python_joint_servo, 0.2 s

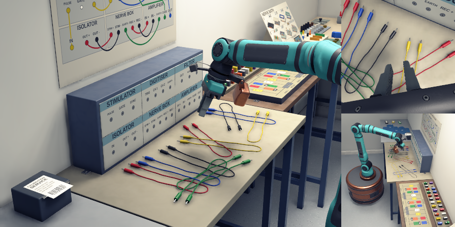R joints 8 -10 109 20 71 116, 599 -4 137, 24 29 -93, 78 -62 0, 22. Camera -421 1144 760, 66 -65 -38, -70 -71 -2
arm.servo_j([0.142, -0.177, 1.899, 0.351, 1.233, 2.018])
arm.gripper.move(0.022)

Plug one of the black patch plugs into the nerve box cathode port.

arm.servo_j([-0.017, -0.212, 2.050, 0.253, 0.862, 2.594])
